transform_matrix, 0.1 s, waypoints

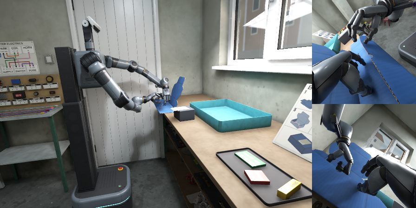R 564 118 872, 84 4 -54, 54 3 84, 31, tips 17 25 123, 26 72 124, 6 72 125, -13 40 66. L 630 214 819, -1 0 -100, 6 100 0, 44, tips 11 -6 123, 27 -90 125, 6 -44 75, -13 -40 67. Base. Camera 275 -1329 1192, 16 96 -23, 98 -18 -6
right matrix: -0.050 0.540 0.840 0.564 0.999 0.030 0.040 0.118 -0.004 0.841 -0.540 0.872; gripper: 0.031; thumb: 0.017 0.025 0.123; index: 0.026 0.072 0.124; middle: 0.006 0.072 0.125; ring: -0.013 0.040 0.066
left matrix: -0.998 0.062 -0.015 0.630 0.062 0.998 0.000 0.214 0.014 -0.001 -1.000 0.819; gripper: 0.044; thumb: 0.011 -0.006 0.123; index: 0.027 -0.090 0.125; middle: 0.006 -0.044 0.075; ring: -0.013 -0.040 0.067
base: 0.000 0.000 0.000

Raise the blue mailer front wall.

right matrix: -0.054 0.545 0.837 0.570 0.999 0.035 0.042 0.117 -0.006 0.838 -0.546 0.864; gripper: 0.043; thumb: 0.017 0.013 0.124; index: 0.026 0.073 0.125; ring: -0.013 0.040 0.067
left matrix: -0.998 0.066 -0.013 0.631 0.066 0.998 -0.001 0.215 0.013 -0.002 -1.000 0.815; gripper: 0.049; thumb: 0.018 -0.001 0.123; index: 0.028 -0.089 0.125; middle: 0.006 -0.044 0.074; ring: -0.013 -0.040 0.066
